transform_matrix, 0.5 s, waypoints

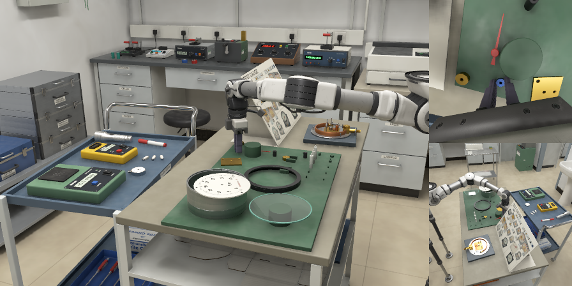R 836 -107 27, -1 0 -100, -52 85 0, 18. Base. Camera 341 1399 632, 34 -87 -35, -93 -36 -2
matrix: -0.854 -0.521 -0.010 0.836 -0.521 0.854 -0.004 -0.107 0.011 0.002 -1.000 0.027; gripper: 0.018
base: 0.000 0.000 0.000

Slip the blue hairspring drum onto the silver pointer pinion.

matrix: -0.853 -0.521 -0.010 0.828 -0.521 0.853 -0.005 -0.112 0.011 0.002 -1.000 0.096; gripper: 0.000
